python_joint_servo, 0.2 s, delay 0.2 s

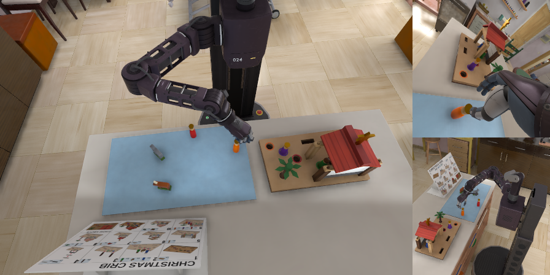R joints 95 51 -96 122 84 -50 12, 435 -60 866, 0 0 -100, 48 88 0, 34, tips 12 16 104, 20 63 105, 5 63 105, -8 34 56, -18 33 50. Torso joints 533. Base. Camera 831 -161 1597, -48 -3 -87, 7 99 -7
arm.servo_j([1.660, 0.894, -1.683, 2.128, 1.469, -0.869, 0.206])
arm.gripper.move(0.034)
arm.move_thumb(0.012, 0.016, 0.104)
arm.move_index(0.020, 0.063, 0.105)
arm.move_middle(0.005, 0.063, 0.105)
arm.move_ring(-0.008, 0.034, 0.056)
arm.move_little(-0.018, 0.033, 0.050)
torso.move(0.533)
base.move(0.000, 0.000, 0.000)

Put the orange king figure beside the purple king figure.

arm.servo_j([1.628, 0.924, -1.725, 2.118, 1.474, -0.824, 0.115])
arm.move_index(0.020, 0.064, 0.105)
arm.move_middle(0.005, 0.064, 0.105)
arm.move_ring(-0.008, 0.034, 0.055)
arm.move_little(-0.017, 0.033, 0.049)
torso.move(0.534)
